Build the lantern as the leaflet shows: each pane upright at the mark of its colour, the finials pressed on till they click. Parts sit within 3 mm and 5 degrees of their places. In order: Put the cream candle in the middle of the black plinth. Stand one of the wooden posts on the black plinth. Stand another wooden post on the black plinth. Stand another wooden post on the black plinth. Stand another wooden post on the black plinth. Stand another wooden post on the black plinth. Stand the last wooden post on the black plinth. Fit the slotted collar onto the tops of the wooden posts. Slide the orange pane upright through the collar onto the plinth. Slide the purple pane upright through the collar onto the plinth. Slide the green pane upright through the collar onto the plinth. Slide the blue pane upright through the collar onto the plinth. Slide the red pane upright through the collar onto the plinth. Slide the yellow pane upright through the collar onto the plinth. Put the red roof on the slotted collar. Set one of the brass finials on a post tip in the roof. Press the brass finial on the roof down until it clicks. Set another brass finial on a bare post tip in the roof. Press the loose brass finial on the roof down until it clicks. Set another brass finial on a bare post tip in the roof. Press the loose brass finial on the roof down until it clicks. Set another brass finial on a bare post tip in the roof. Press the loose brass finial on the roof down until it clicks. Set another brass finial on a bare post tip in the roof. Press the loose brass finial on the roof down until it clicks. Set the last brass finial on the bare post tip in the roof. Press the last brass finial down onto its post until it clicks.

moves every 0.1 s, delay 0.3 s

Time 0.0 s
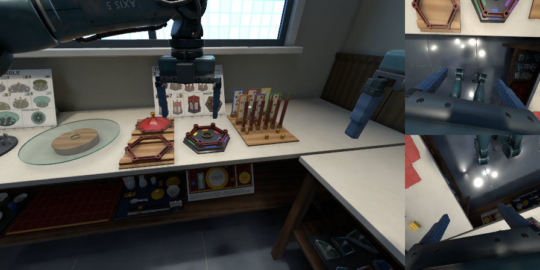C533 R579538309499600500400499505110e614494244 L493543340500600501600500494110e431501299 E503531

hold
R500498500 L500498500
R500494500e500494500 L500494500e500494500
R500489500e500488500 L500489500e500488500
R500484500e500483500 L500484500e500483500
R500479500e500480500 L500479500e500481500
R500474500e499477500 L500474500e501478500
R500474500e499477500 L500475500e501477499
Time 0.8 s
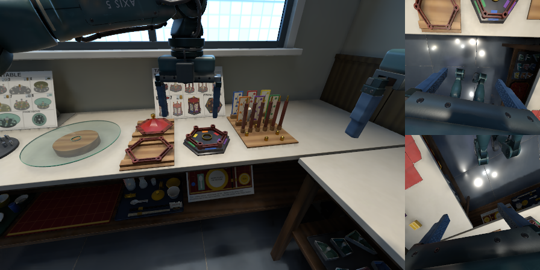C533 R579538309499600500400499505110e614493244 L492542340500600501600500494110e431501298 E503531

R500476500e499478500 L500476500e501478499
R500480500e500479500 L500480500e500479500
R500480500e500479500 L500480500e500479500
R500479500e500479500 L500479500e500479500
R500480500e500479500 L500480500e500479500
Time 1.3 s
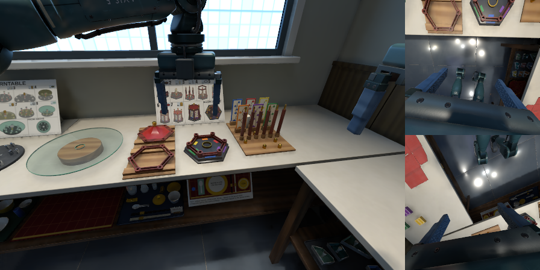C533 R579536309499600500400499505110e613493244 L493541340500600501600500494110e431500298 E503531

R500480500e500479500 L500480500e500479500
R500479500e500479500 L500479500e500479500
R500479500e500479500 L500479500e500479500
R500479500e500480500 L500479500e500480500
R500480500e500480500 L500479500e500480500
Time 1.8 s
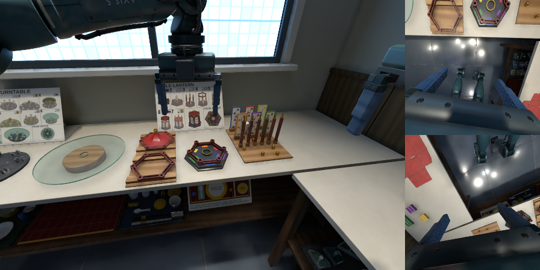C533 R579536309499600500400499505110e613493243 L493541340500600501600500494110e431500298 E503531

R500480500e500480500 L500480500e500480500
R500481500e500480500 L500481500e500480500
R500480500e500480500 L500481500e500480500
R500480500e500480500 L500480500e500480500
R500480500e501480500 L500480500e499480500
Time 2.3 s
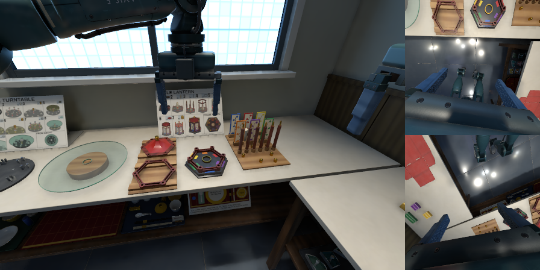C533 R579536309499600500400499505110e613493244 L493541340500600501600500494110e431500298 E503531

R500482500e501480500 L500481500e499480501
R500485500e502481500 L500485500e498481501
R500490500e501486500 L500490500e498486501
R500495500
hold
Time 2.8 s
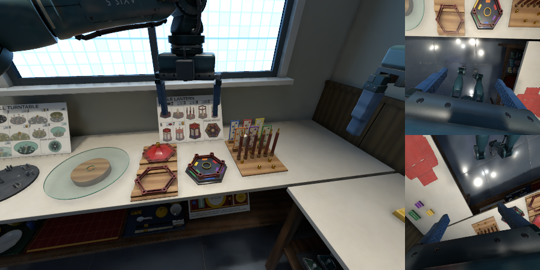C533 R579537309500600500400499505110e614493244 L493542340500600501600500494110e431501298 E503531

hold
hold
hold
hold
B506497508
B517493523
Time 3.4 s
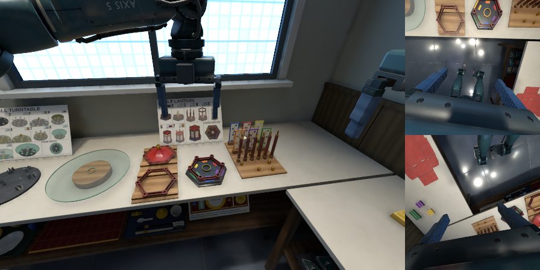C533 R579538309499600500400499505110e614493244 L493543340500600501600500494110e431501299 E503531

B530488541
B540484555
B547482564
B549481567
B547482565
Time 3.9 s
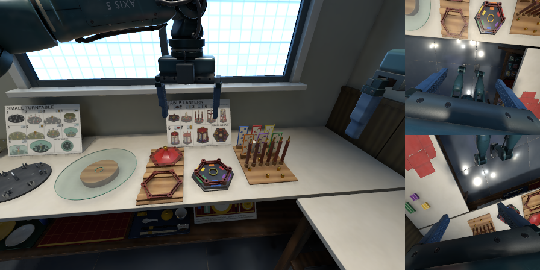C532 R579538309499600500400499505110e614494244 L493543340500600501600500494110e431501299 E503531

B541484557
B531488544
B519492527
B508496512
B505495510
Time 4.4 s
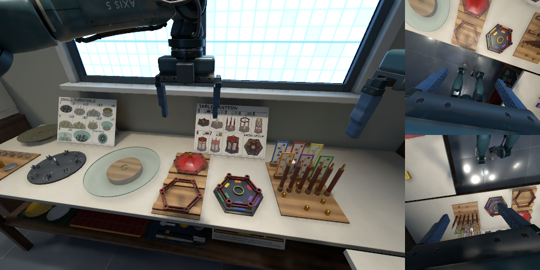C533 R579538309499600500400499505110e614493243 L492543340500600500600500494110e430501298 E503531

B511489521
B522480537
B530474550
B535470558
B536469561
